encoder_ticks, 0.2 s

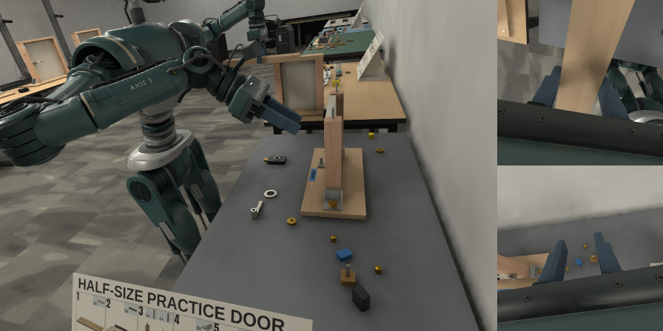R joints 67 76 -61 124 50 -59 50, 524 -309 1166, 81 7 -58, 9 -100 0, 38. L joints 82 102 -61 126 105 -106 26, 270 422 1166, 0 -1 -100, -2 -100 1, 49. Torso joints 496. Base. Camera 625 -840 1378, -32 82 -48, 95 29 -14
2808,2916,1353,3462,2618,1381,2613,38,2978,3206,1357,3486,3239,844,2342,49,496,0,0,2048

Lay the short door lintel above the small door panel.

2808,2916,1353,3462,2618,1381,2613,38,2979,3205,1358,3486,3241,842,2343,39,496,0,0,2045
